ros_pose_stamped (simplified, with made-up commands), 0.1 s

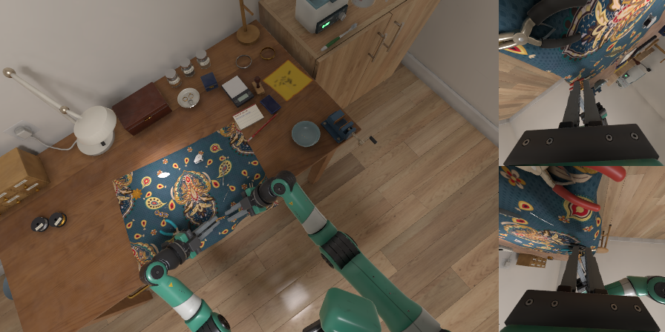R 536 81 805, 10 77 -63, -99 9 -6, 12. L 544 136 808, 29 -79 -55, 86 -4 51, 6. Base. Camera 359 4 1697, 32 -7 -95, -47 -88 -10
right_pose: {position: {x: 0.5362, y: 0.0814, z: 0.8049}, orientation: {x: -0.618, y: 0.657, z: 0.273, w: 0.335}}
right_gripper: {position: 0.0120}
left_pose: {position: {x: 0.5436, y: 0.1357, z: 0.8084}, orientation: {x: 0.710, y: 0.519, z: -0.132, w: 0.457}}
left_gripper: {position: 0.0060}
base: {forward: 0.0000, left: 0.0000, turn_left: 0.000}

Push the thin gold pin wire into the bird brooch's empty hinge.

right_pose: {position: {x: 0.5358, y: 0.0780, z: 0.8044}, orientation: {x: -0.618, y: 0.656, z: 0.273, w: 0.335}}
left_pose: {position: {x: 0.5436, y: 0.1358, z: 0.8085}, orientation: {x: 0.711, y: 0.519, z: -0.131, w: 0.457}}
left_gripper: {position: 0.0033}
base: {forward: 0.0000, left: -0.0001, turn_left: 0.000}
